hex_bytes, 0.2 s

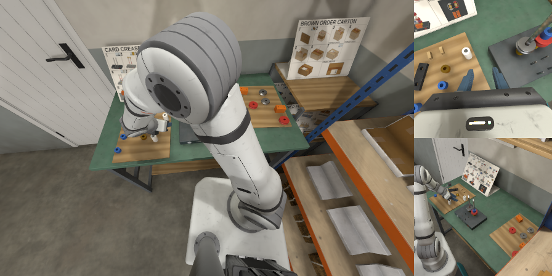R -208 540 419, 16 77 62, 97 -1 -23, 43. Base. Camera 646, 0 85 53, 100 0 0

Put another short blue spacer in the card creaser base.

76C5D587D79F7F98789AD800800800
